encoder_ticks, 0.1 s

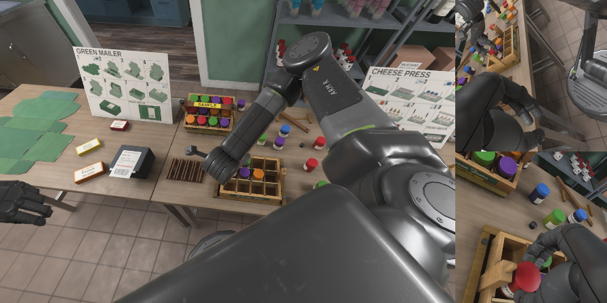R joints 90 29 -126 132 52 -100 163, 317 -182 914, 2 -1 -100, 62 -79 2, 34, tips 15 21 124, 24 70 126, 6 70 125, -10 43 56, -22 42 51. L joints 115 75 -123 105 -48 77 91, 334 320 1047, 0 0 -100, 33 94 0, 10, tips 15 -34 125, 24 -60 125, 6 -59 125, -10 -40 66, -21 -39 59. Torso joints 378. Base. Head -27 56. Camera 55 -30 1458, 50 -26 -83, -45 -89 0
3077,2375,609,3546,2637,914,3901,34,15,21,124,24,70,126,6,70,125,-10,43,56,-22,42,51,3358,2896,652,3238,1501,2924,3078,10,15,-34,125,24,-60,125,6,-59,125,-10,-40,66,-21,-39,59,378,0,0,2048,1741,2685

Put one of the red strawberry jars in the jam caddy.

3022,2380,611,3516,2586,911,3893,19,16,40,120,23,61,123,6,61,123,-10,43,55,-21,41,51,3355,2896,650,3238,1500,2922,3076,10,15,-35,125,24,-60,125,6,-59,125,-10,-40,66,-21,-39,59,380,0,0,2048,1741,2684
